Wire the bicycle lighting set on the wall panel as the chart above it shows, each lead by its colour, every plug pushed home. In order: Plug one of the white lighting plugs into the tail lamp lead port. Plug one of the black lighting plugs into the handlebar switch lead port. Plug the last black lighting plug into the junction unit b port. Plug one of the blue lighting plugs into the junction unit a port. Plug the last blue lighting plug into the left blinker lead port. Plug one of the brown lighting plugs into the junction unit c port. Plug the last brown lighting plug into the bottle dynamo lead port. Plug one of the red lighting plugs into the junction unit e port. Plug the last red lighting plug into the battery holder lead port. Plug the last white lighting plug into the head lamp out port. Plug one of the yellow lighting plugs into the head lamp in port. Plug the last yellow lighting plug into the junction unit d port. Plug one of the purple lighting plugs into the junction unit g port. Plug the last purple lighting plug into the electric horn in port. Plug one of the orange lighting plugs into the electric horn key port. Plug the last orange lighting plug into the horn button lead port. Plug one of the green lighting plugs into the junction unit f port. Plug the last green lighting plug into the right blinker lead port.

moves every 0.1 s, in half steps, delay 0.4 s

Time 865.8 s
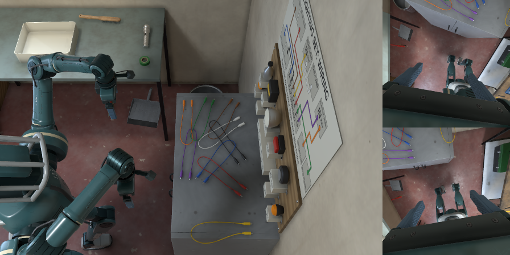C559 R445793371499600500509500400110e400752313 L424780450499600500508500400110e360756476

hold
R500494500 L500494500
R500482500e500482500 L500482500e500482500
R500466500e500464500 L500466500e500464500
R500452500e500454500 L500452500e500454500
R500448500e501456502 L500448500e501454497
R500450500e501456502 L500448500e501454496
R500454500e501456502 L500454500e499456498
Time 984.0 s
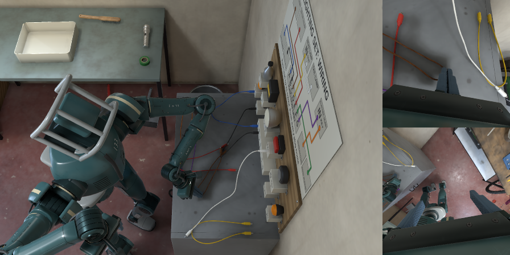C559 R436774319499600500453499412110e371749297 L508875395557582491485500401002e510807466

L495506485
L498502494
hold
hold
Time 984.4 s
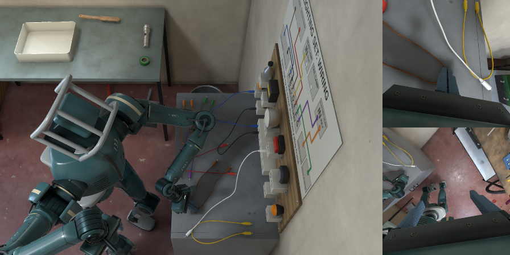C559 R436774319499600500453500412110e371749297 L503879382557582491485500401001e509812448

hold
hold
L500480500
L499456498
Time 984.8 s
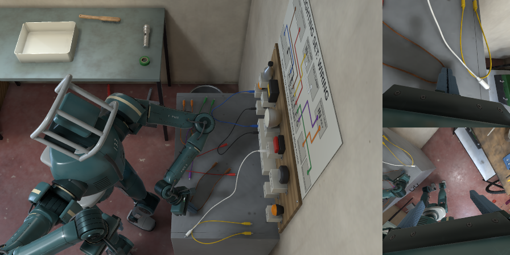C559 R436774319500600500453500412110e371749297 L503879382556582491484500401001e509812448

L498430494e503462497
L498414494e503452497
L497404491e502444495
L497404491502500499500
L497408491
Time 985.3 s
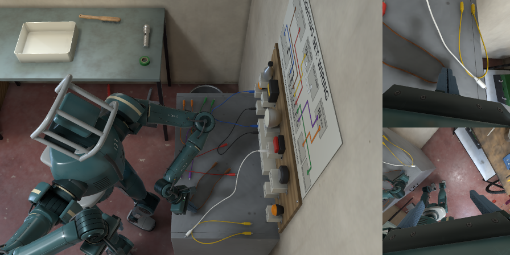C559 R436774319499600500453500412110e371749297 L503873381556582491484500401001e510808448

L497416491
L497432491
L497454492
L497496492
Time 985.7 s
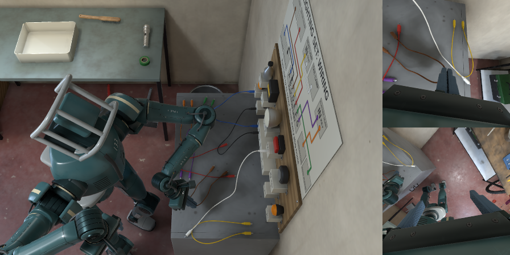C559 R436774319499600500453500412110e371749297 L502853379556582491484500401001e510797447

L495536491e500514487
L492572490e497530480
L490592491
L490606491
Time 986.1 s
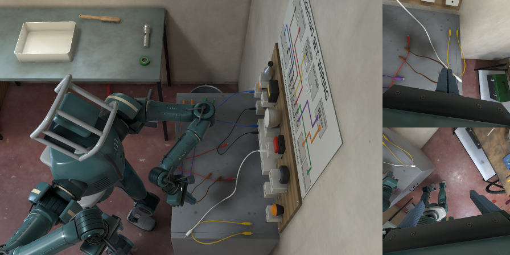C559 R436774319500600500453500412110e371749297 L501841378556582491484500401001e510793446

L493602492
L494596496e494552489
L497580499e492538490
L497558499498500501500
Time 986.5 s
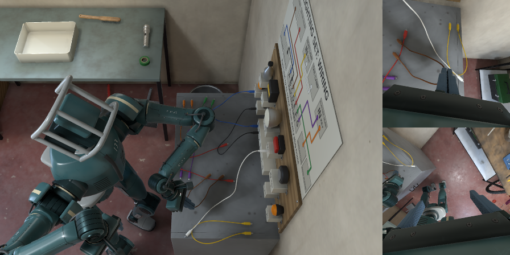C559 R436774319500600500453500412110e371750297 L500854376556582491484500401001e509799443

L498540501
L500520500
hold
hold
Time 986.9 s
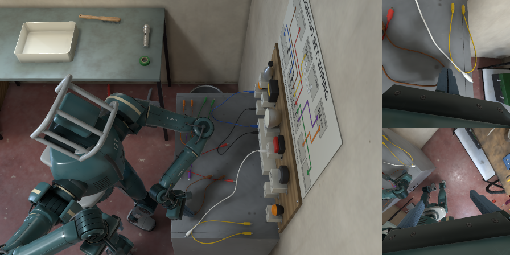C559 R436774319499600500453499412110e371749297 L499874375557582492484501401001e508809439

hold
hold
L500498500500500500521
hold
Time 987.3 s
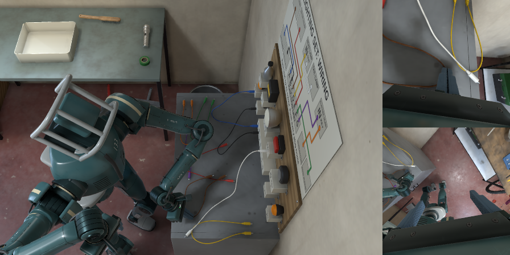C559 R436774319499600500453500412110e371749297 L499879375557582491484500401001e508813439

L500500500
hold
hold
hold
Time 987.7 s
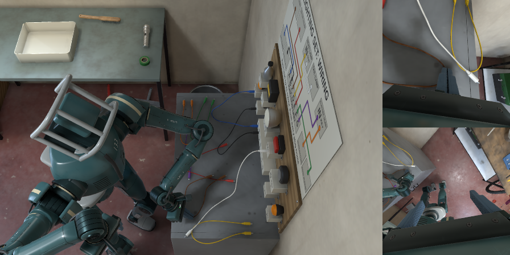C559 R436774319500600500453500412110e371749297 L499879375556582491484500401001e508812439

L492492501
L479476505
L465458516500498500500
L460444531502492499500e502480495
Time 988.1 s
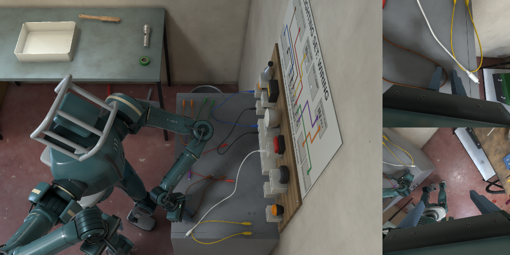C559 R436774319500600500453500412110e371749297 L499879375556582491484500401022e508813439

L483440548500482500500e506472513
L524450566500472500500e513466544
L558464577502464499503e517462568
L571474577502462499500
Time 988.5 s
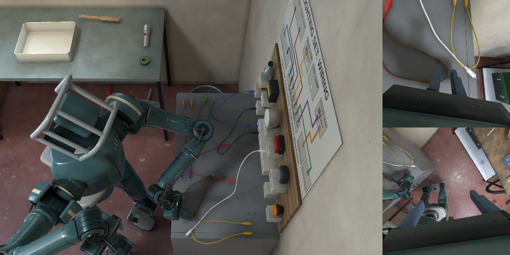C559 R436774319499600500453500412110e371749297 L494873377556582492485500401022e508810438

L572482575500462500500
L572490575500464500500
L575498576502464499500e499488578
L575506576502464499500
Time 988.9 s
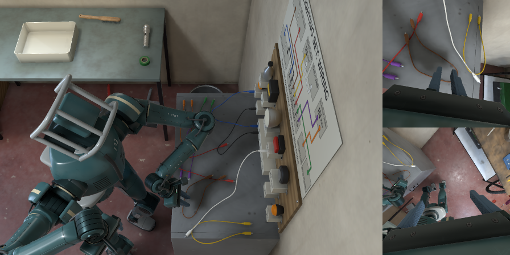C559 R436774319500600500453500412110e371749297 L499863391557582503506500400025e510803451

L573516570500468500500
L572528562500474500500
L564534550500482500500
L550534536
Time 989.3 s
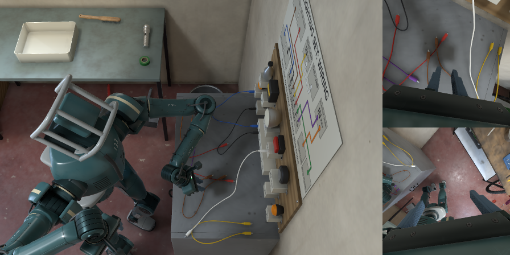C559 R436774319500600500453500412110e371749297 L512861405555582516529500404025e510802464

L535526522500496500500
L521516512e498496507
L510508505e499496504
hold
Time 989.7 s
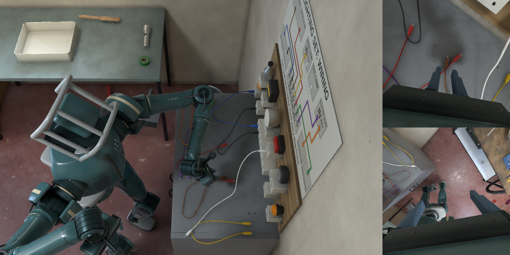C559 R436774319500600500453500412110e371749297 L526867419550582527547500412025e508804476

hold
hold
L525516506500502500495
L547532514
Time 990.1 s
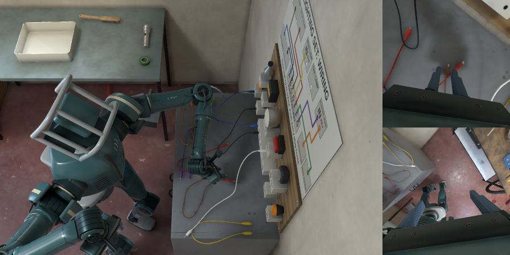C559 R436774319500600500453500412110e371749297 L531871423550582528548500413025e507804479

L538538512500502500500
L514530504
L502520499
L497512499
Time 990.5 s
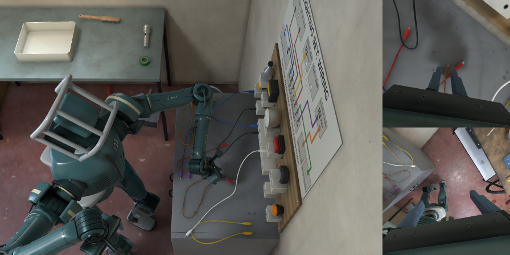C559 R436774319500600500453500412110e371749297 L535873424550582528548500412020e507805480

L490508495
L480504490
L477500487
L477500489
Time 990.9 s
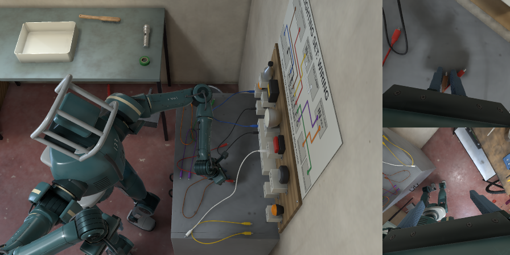C559 R436774319500600500453500412110e371749297 L538878425550582527547500412020e506807480

L485504494
L495506498e502494495
Le501496497
L500506500
